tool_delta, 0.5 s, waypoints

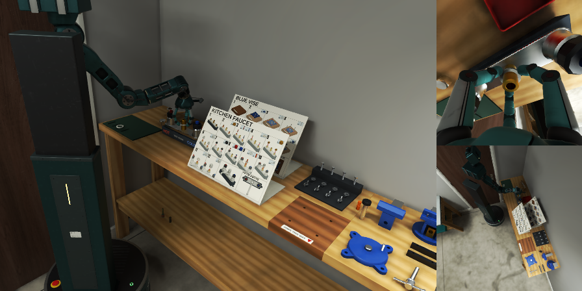R -146 692 1612, 0 100 0, -21 0 -98, 35, tips 0 -23 152, 23 13 152, -25 15 152. Base. Camera 791, 2 45 89, 100 -5 0

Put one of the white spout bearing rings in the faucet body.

R500500521500500500486t500501499i498499499m502499500 B500500500
